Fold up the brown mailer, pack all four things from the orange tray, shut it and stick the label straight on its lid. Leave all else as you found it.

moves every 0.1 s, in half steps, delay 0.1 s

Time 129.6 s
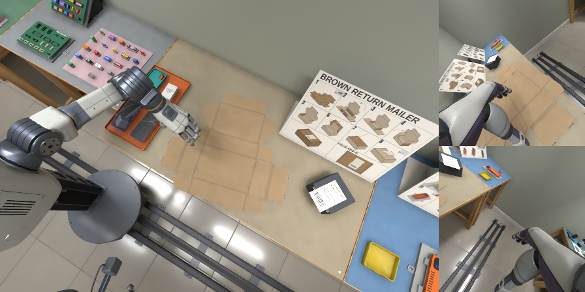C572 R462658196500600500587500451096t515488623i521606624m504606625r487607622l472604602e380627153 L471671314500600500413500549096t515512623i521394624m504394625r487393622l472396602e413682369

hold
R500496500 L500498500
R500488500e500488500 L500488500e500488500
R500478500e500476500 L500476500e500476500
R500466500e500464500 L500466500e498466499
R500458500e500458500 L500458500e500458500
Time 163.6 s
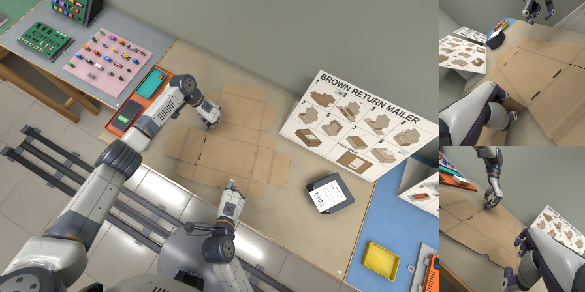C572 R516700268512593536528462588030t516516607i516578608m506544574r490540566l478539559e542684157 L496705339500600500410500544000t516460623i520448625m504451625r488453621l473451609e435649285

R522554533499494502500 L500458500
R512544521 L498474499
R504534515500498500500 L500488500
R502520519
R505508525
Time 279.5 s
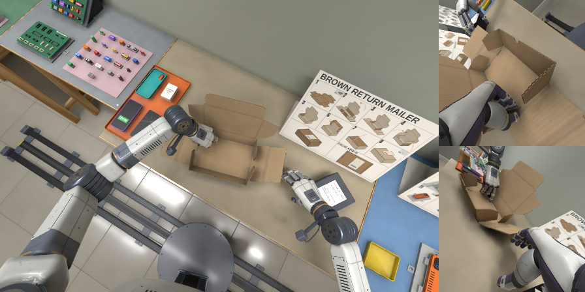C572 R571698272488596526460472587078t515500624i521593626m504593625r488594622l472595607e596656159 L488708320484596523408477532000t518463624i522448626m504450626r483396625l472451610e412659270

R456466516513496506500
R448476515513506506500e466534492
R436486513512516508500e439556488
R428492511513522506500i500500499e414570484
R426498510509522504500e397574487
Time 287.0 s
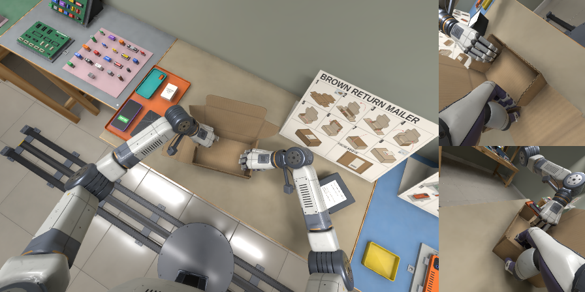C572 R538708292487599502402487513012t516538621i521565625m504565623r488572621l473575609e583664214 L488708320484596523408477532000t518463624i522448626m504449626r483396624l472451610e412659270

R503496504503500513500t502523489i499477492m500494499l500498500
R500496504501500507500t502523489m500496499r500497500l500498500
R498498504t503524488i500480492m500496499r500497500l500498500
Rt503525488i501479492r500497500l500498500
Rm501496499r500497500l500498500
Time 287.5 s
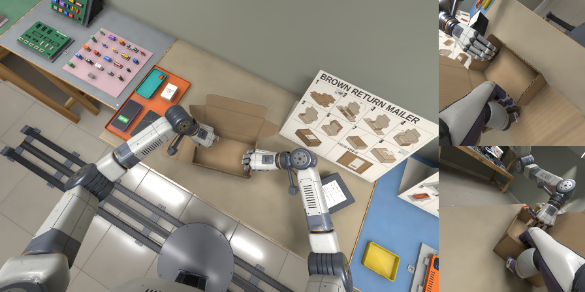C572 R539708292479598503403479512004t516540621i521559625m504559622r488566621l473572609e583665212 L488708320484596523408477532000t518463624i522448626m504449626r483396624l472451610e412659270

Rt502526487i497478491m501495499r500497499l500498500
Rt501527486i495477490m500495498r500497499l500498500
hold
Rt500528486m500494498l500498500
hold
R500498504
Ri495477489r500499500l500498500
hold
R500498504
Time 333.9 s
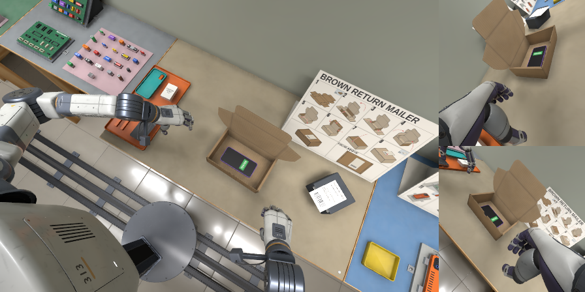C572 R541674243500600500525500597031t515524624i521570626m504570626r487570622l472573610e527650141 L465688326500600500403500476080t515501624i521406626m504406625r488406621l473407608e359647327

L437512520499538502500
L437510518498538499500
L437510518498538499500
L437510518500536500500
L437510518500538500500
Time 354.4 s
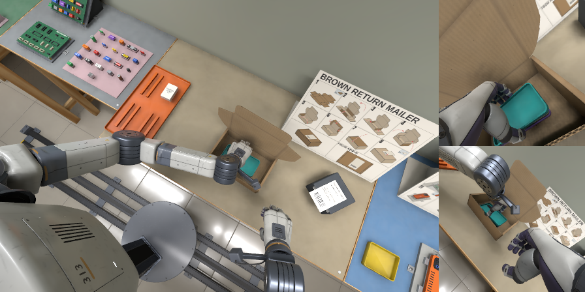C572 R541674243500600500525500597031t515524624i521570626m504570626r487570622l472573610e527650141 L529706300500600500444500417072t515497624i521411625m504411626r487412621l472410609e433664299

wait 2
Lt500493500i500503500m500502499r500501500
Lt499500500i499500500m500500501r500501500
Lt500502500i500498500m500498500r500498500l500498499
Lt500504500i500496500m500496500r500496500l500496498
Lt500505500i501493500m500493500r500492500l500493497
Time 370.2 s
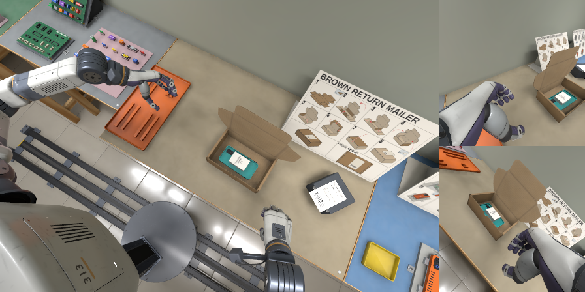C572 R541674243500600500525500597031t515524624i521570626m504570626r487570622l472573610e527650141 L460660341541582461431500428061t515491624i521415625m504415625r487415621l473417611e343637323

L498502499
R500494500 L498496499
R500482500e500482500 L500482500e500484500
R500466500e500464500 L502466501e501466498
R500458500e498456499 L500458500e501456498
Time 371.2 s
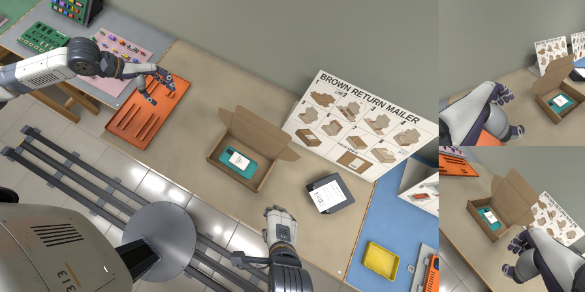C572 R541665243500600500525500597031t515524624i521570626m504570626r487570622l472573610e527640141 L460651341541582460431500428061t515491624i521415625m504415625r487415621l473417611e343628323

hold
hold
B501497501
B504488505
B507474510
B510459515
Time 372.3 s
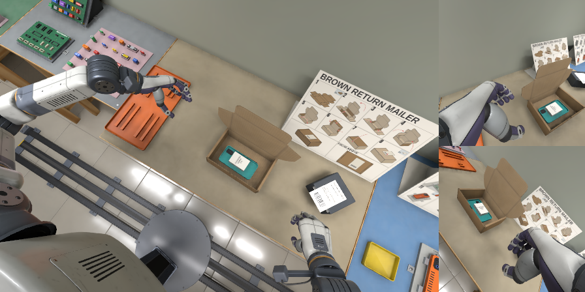C572 R564665237500600500518500598031t515524624i521570626m504570626r487570622l472573610e557641135 L476651329544582464436500423061t515491624i521415625m504415625r487415621l473417611e361628303

B506460514
B504473510
B502488505
hold
hold
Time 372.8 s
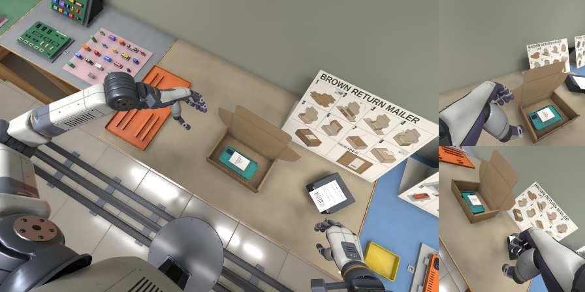C572 R579665233500600500513500599031t515524624i521570626m504570626r487570622l472573610e577641131 L487651321545582466440500420061t515491624i521415625m504415625r487415621l473417611e373628290

hold
hold
hold
hold
hold
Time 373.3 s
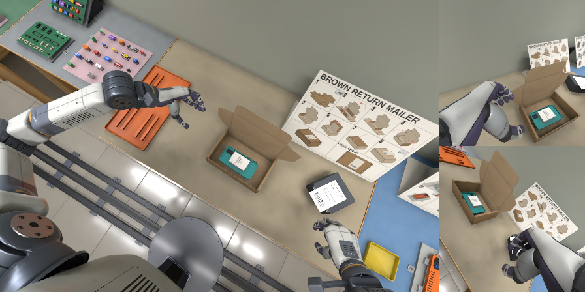C572 R578665234500600500513500599031t515524624i521570626m504570626r487570622l472573610e576641131 L486651322546582466440500420061t515491624i521415625m504415625r487415621l473417611e372628290

hold
hold
hold
R474486530502506501500 L477518506500496500500t500489500i500511500m500511500r500511500l499503498
R445472562504512504500 L449536513500492500500t500487500i500512500m500512500r500512500l499504498
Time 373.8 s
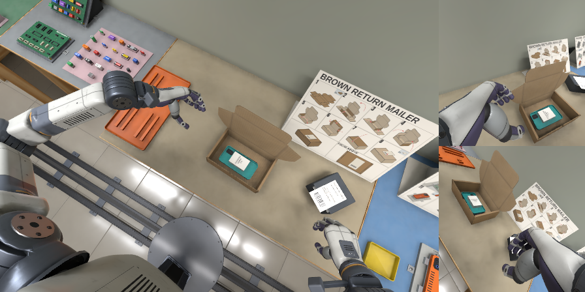C572 R578665234500600500513500599031t515524624i521570626m504570626r487570622l472573610e576641131 L486651322546582466440500420061t515491624i521415625m504415625r487415621l473417611e372628290

R430462579504516504500 L436546517500492500500t500488500i500512500m500512500r500511500l500505498
R430462579504516504500 L441542516500492500500t500496500i500502500m500501500l500506499
R434464575505516503500 L464526509t501484496i500508498m500504499l500506500
R434466575507516504500 L487508503500498500500t500498500i500503500m500501500r500501500
R435466573506514505500 Lt501489497i500508498m500505499
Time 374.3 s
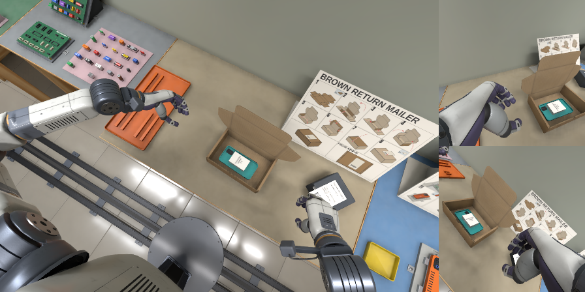C572 R562656252497600504526497596031t515524624i521570626m504570626r487570622l472573610e576652158 L473660325548582468445500417031t515474624i521429625m504428625r487429621l472426609e362619283

R434466575504514504500 Lt499506502i500498501m500499501
R432464575504516504500 Lm500500501
R432464575504516504500
R434466575504514504500
R440466577505514503500e466478601
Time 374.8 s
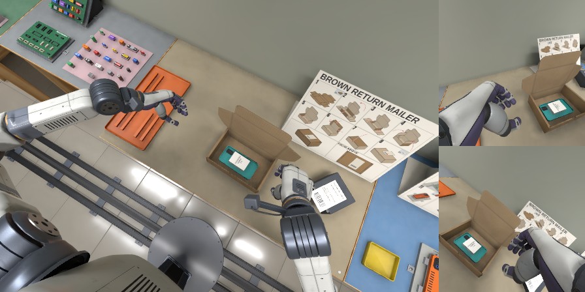C572 R544647272494599510540494591031t515524624i521570626m504570626r487570622l472573610e568655191 L473660325548582469445500417030t515475625i521431625m504430626r487429621l472427609e362619283

R452468588507512504500e493452590
R471472595504508504500e521430575
R501480597504502504500e539420553
R528486596504498504500e535428537
R546492596503494504500e519448529
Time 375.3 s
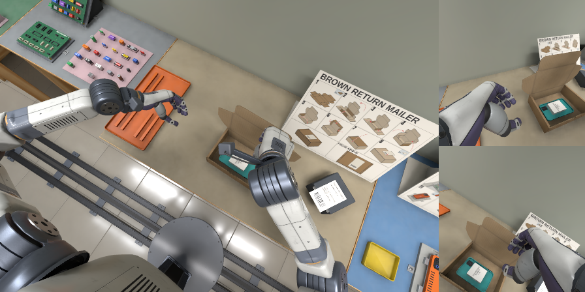C572 R534639296492599514548491587031t515524624i521570626m504570626r487570622l472573610e568641213 L473660325548582469445500417031t515476625i521431625m504430626r487429621l472427609e362619283

R549494587503492504500e503466526
R532496556
R514500520 L500502500
hold
hold
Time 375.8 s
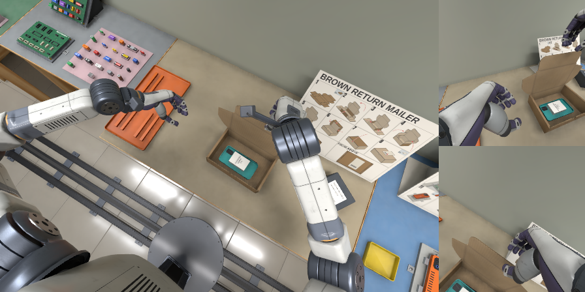C572 R542638314490598515544491589031t515524624i521570626m504570626r487570622l472573610e570632219 L473660325548582468445500417031t515476625i521431625m504430626r487429621l472427609e362619283

R501520498t500505500i500494500m500494500r500495500l500495500
R500538500
R500550500t500505500i500494500m500494500r500494500l500495500
R503546499503500499500t500504500i500494500m500494500r500494500l500494500
R503528499t500504500i500494500m500494500r500494500l500494500
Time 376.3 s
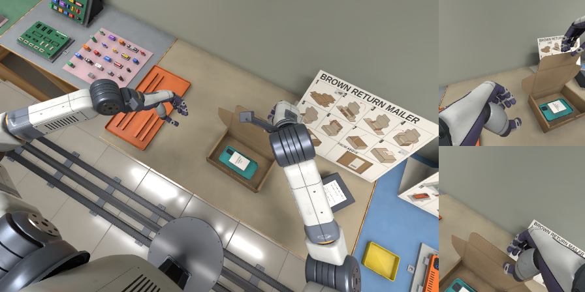C572 R543644313489598515544491589021t515528624i521564626m504564626r487565622l472568610e570636216 L473660325548582469445500417031t515476625i521431625m504430626r487429621l472427609e362619283

Rt500504500i500493499m500494499r500494500l500494500
Rt500504500i500493499m500494499r500494500l500494500
Rt500504500i500494500m500495500r500494500l500494500
Rt500504500i500495500m500496500r500494500l500494500
Rt500504500i500496500m500496500l500495499
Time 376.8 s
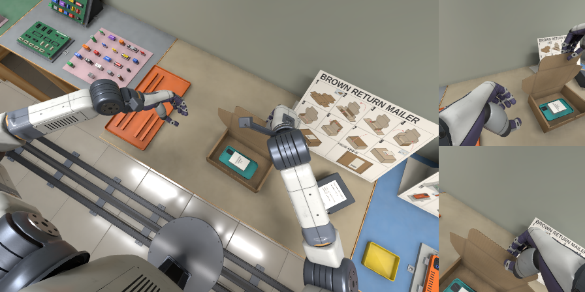C572 R543648313490598516544490589005t515534624i521554626m504554625r487555622l472558610e570638215 L473660325548582469445500417031t515476625i521431625m504430626r487429621l472427609e362619283

Rt499505500i500499500
R499500497t501513495i499492496m500497498r500495500l500495500
R493502488507500495500t503526488i499484493m500494497
R485504477516500490500t505535480i498478488m501491494
R479504470520500487500t504534481i496478489r501493497
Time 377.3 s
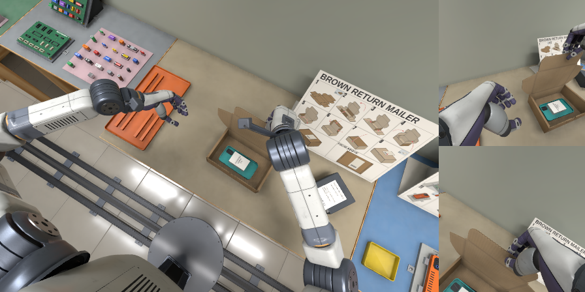C572 R543648312492598518544487589000t516539624i523552626m504551625r487549623l472550610e570639214 L473660325548582469445500417031t515476625i521431625m504430626r487429621l472427609e362619283

R479506470523500485500t503534481i494477488m501491495r502493496
R484508474527500482500m500490495
R487510480529500481500t503533482i497476488
R490512484530500479500
R490516484530500479500e498528454
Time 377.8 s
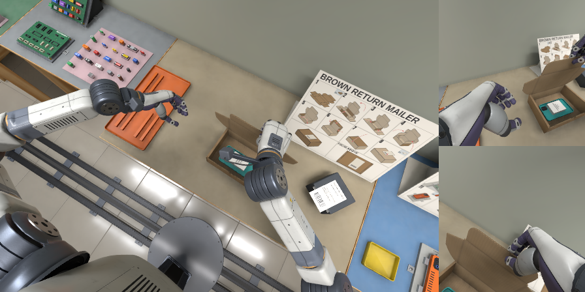C572 R539648306505591540540461583000t517540623i521552626m504551625r488548622l472549610e570647203 L473660325548582469445500417031t515476625i521431625m504430626r487429621l472427609e362619283

R491520487532500480500l501498499e494530453
R493524488532500480500e489532454
R492526489530502479500e485534454
R495530491530502479500e479532456
R496534494530502479500e479532456
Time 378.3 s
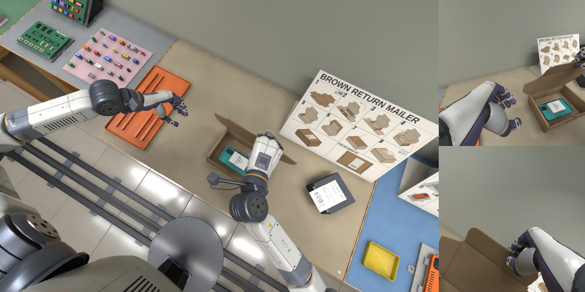C572 R536650303521573565530432567000t517540623i521553626m504551625r488548622l472550609e569654191 L473660325548582469445500417031t515476625i521431625m504430626r487429621l472427609e362619283

R497538496531502477500e477530462
R499540497531502477500t502532483i497474487l502497499e477528466
R500542500530502479500e477524473
R502542501529502481500e479518483
R502540501532502480500e484512492
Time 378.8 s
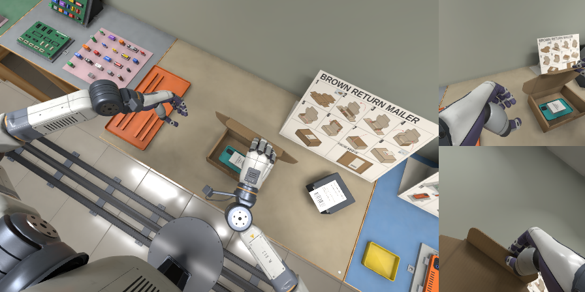C572 R535654301533546583514411544000t516541623i522553626m504551625r488549622l473549609e564661182 L473660325548582469445500417031t515476625i521431625m504430626r487429621l472427609e362619283

R500540500532500480500
R502536501529500481500
R501526503517500488500
hold
hold
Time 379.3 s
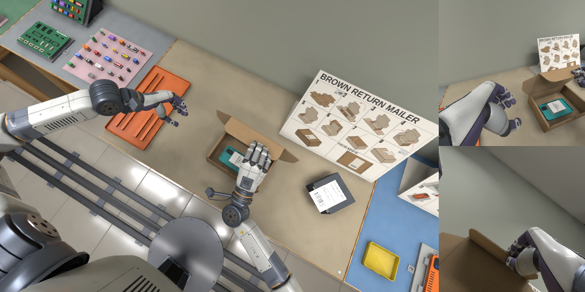C572 R534659300538517591498402519000t516539624i522552626m504551625r488549622l473547609e561663182 L473660325548582469445500417031t515476625i521431625m504430626r487429621l472427609e362619283

hold
Rt501518493i498487495m500495498r500497498
Rt500501500i500500501m500499500r500500501
Rt500498500i500502500m500502500r500502500l500502500
Rt500496500i501504500m500504500r500505500l500505500
Rt500490500i500512500m500511500r500514499l499511501
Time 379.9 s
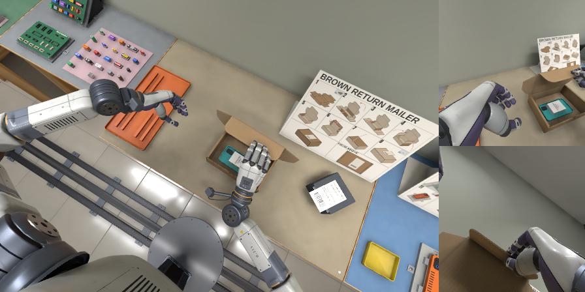C572 R534659300538516591498402519000t516538624i521554626m504552625r487550623l473548609e561663182 L473660325548582469445500417031t515476625i521431625m504430626r487429621l472427609e362619283

Rt500486500i500518498m500520500r501522498l499520501
Rt499490500i500517497m501517499r501515499l499518501
R503504504i499512497m501511499l500512499
Rm500501500l501507499
Ri499501500m500497501l501506499
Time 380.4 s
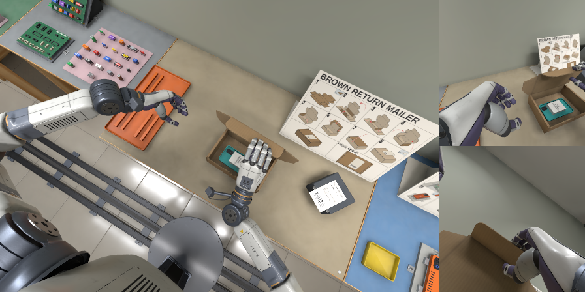C572 R535660300538517591498402519036t515524624i521576624m505574624r488571621l472571610e561663182 L473660325548582469445500417031t515476625i521431625m504430626r487429621l472427609e362619283

Ri500495502r499499500
Ri500493502m500496500l500499500
Ri501493501l499497500
Ri501493500m499496499
Rl500498500
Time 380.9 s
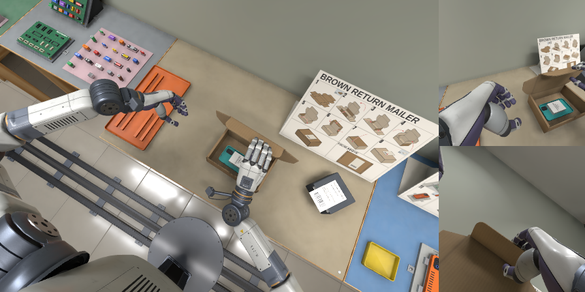C572 R535660301539517591498402519034t515524624i521574626m504571626r487571621l473574609e561663182 L473660325548582469445500417031t515476625i521431625m504430626r487429621l472427609e362619283

Ri500494500
R499498497493502505500m500498500
R496490494480502513500
R490482484471500517500i499495499m501499500
R481474471468500520500m501501500
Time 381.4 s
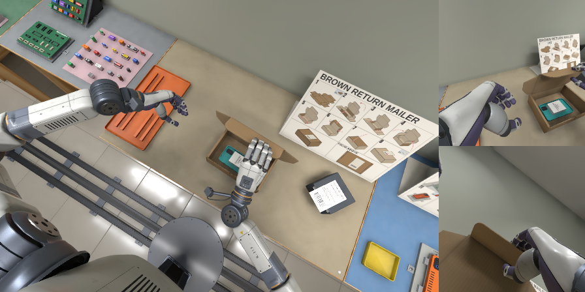C572 R534659300538524589503403525030t515524624i521570626m503568625r487571621l473572609e560663181 L473660325548582469445500417031t515476625i521431625m504430626r487429621l472427609e362619283

R481472462469500523500m500502500e502502474
R485474457471498523500i500499499e508498479
R504482460472498524500e520490477
R526490461476496526500i500501500e533482469
R542492460479496530500i500503500e545472464
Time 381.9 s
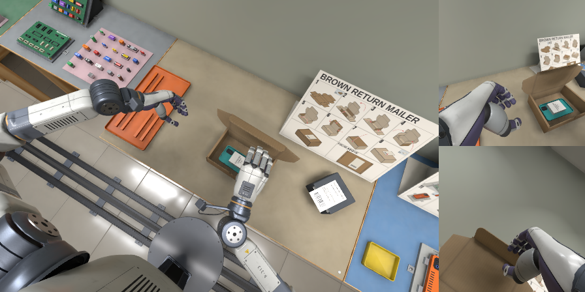C572 R531654290529555579521416551029t515524624i521566625m504570625r487571621l473572609e562663174 L473660325548582469445500417031t515476625i521431625m504430626r487429621l472427609e362619283

R548494461480496532500e550464462
R550494462480496532500i500502500e553456461
R551496465480496532500e553450459
R552498468480496532500e553446461
R556498472480496532500e555438460
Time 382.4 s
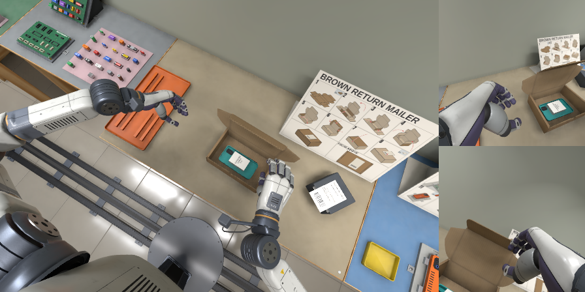C572 R542653280508574567540436566031t515524624i521570625m504570625r487571621l473572609e575653164 L473660325548582469445500417031t515476625i521431625m504430626r487429621l472427609e362619283

R557500479482496531500e549436464 L512502517499500497500e517532502
R557502488483496530500e542438469 L535502542497500496500e547572512
R560506496483496530500e537440474 L556506559496500494500e573584527
R568510502482496531500e535438479 L571510564495498493500
R573510505483496534500e532438485 L580516555494498490500
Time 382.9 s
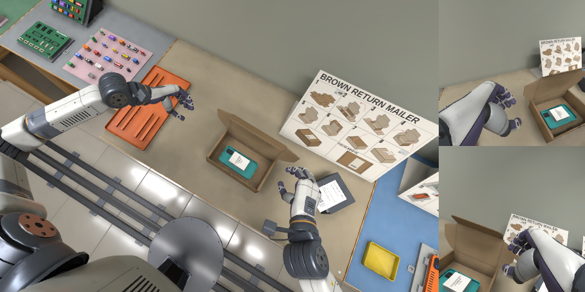C572 R556654274483582554552461576031t515524624i521570625m504570625r487571621l473572609e587637155 L479661332550580467445500417031t515476625i521431625m504430626r487429621l472427609e371631286

R578510505483496534500 L588520539494498490500
R574512508483496534500 L578522523495498491500
R570520521485496535500 L546512511
R559530538489498532500 L514504503499498497500
R534542562494498526500
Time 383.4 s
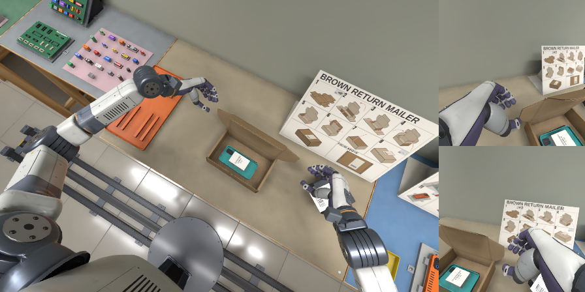C572 R575657276456580541556489582031t515524624i521570625m504570625r487571621l473572609e594624154 L499665341556575464446500416031t515476625i521430625m504430626r487429621l472427609e391644292

R512544566496498518500
R503530544497500510500
hold
hold
hold
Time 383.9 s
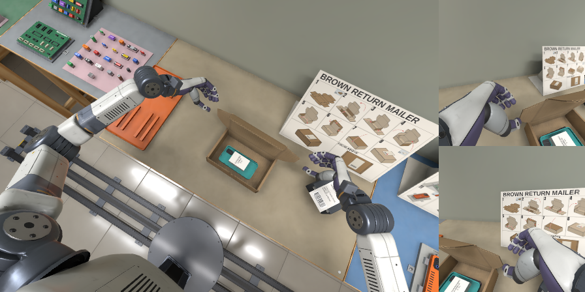C572 R579665288444574537556501583031t515524624i521570625m504570625r487571621l473572609e593628166 L499665341556574464446500416031t515476625i521430625m504430626r487429621l472427609e390644292

hold
hold
R498502504 L498502504
R498500504 L499502502
R499500502
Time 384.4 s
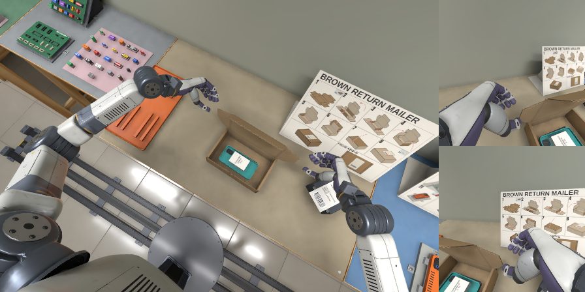C572 R579665288445574538557500583031t515524624i521570625m504570625r487571621l473572609e593628166 L499665341556574464446500416031t515476625i521430625m504430626r487429621l472427609e390644292

hold
hold
R490508506500504500500t500501500i500499500m500498500r500498500l500498500 L512508495500496500500t500496500i500503500m500503500r500502500l500502500
R479516512500508500500t500504500i500497500m500495500r500495500l500495500 L522516486500494500500t500494500i500505500m500506500r500504500l500505500
R472522515500508500500 L528522480500494500500t500494500i500505500r500504500l500505500
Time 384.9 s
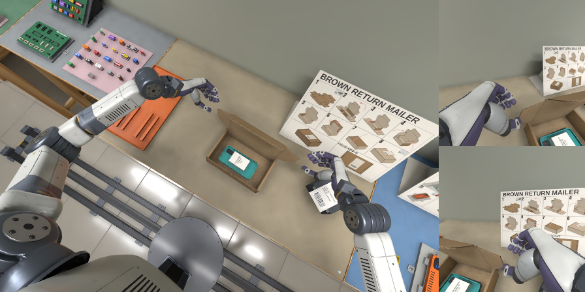C572 R578666289446574539558500581030t515524624i521569625m504569625r487569621l473571609e593629167 L500666341557574465448500415027t515474625i521432626m504432626r487431621l472429609e391644292

R474522516500508500500t500504500i500497500m500495500r500495500l500495500 L527522482500494500500t500495500i500506500m500506500r500504500l500505500
R473520518502510501500t500503500i500497500m500495500r500495500l500496500 L529520483500494500500t500495500i500506500m500506500r500504500l500505500
R474518516502508501500t500503500i500497500m500495500r500495500l500496500 L526518484500494500500t500495500i500506500m500506500r500504500l500505500
R482512509500506500500t500503500i500497500m500495500r500495500l500496500 L517512488t500495500i500506500m500506500r500504500l500505500
Rt500503500i500497500m500495500r500495500l500496500 Lt500495500i500506500m500506500r500504500l500505500
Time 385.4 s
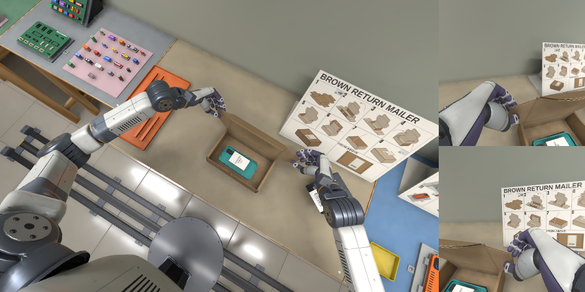C572 R571671294448574543564500577017t515530624i521564625m504560625r487561622l473564609e589635171 L507672336559574468452500412009t515465625i521441626m504441626r487437621l472437609e395649289

Rt500504500i500497500m500495500r500495500l500496500 Lt500495500i500506500m500506500r500504500l500505500
Rt500504500i500497500m500495500r500495500l500496500 Lt500494499i500506499m500506499r500504500l500505500
Rt500498500i500497500m500495500r500495500l500496500 Lt501493497i500504498m500503498r500509500l500509500
R501502498i500496500m500495499r500495500l500496500 L498500499500498500500t502478491i499510495m501506496r500511500
R492504489500508500500t500499500i500501500m500499499r501498500l500496500 L494502490501490498500t505466482i499517492m501509494l501505500
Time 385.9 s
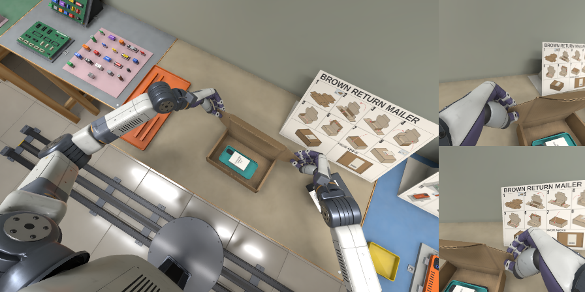C572 R571671294449574543565500576009t515533624i521559625m504553626r487553622l473557609e589636171 L507672336559574468452500412000t515461625i521448625m504446626r487446622l471447609e396650289

R484506479502516501500t501511498i500498499m500498499 L488504479499480497500t505463480i499519491m501512494
R479504474503524504500t502524492i500491496m501495497 L486506471497472496500t505464480r502507497
R480504477504530504500t504533484i499484493m501491495e474538476 L486508471498468495500i502520490
R479506483504534504500t504530484i499486494m501488494 L491508473496466494500
R480506486506534505500m501484492r500499500l500499500 L493508474496466494500
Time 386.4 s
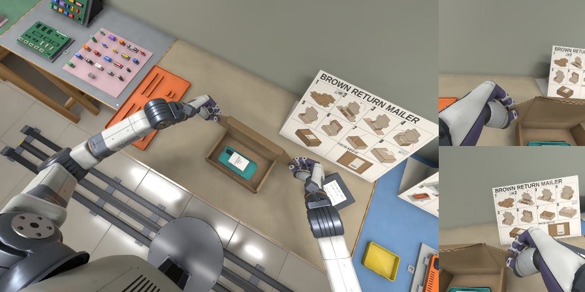C572 R567672289457572554578500563000t515541622i520553623m504555626r488552622l473554609e585642166 L505672331567572481472501404000t515460624i520448625m505447625r487449622l472450609e393656280

R478506487506534505500i500487495 L497508474497466492500
R476508490506534505500t505528485 L500506473497466492500
R475508492504534504500 L502506474497466492500
R473508496505534503500 L505506476499464493500
R474508498505534503500 L508506475499464493500
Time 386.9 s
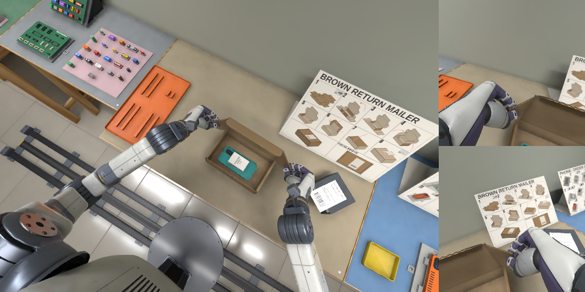C572 R563673286474567569594499535000t515541622i519553623m503554625r488551622l473553609e572656164 L504673326574567503503501400000t516460624i520448625m505448625r487451622l472450609e399668262

R473508500507534504500e439542524 L510506476499466493500e556532423
R471508504507534504500 L512506475500466491500e549522437
R471508506505534503500 L514506476500466491500i499520490m500509495r501503498e543514450
R471508508505534503500 L516506477500466491500e542510460
R472506511506532501500 L517506479501468494500e540508468
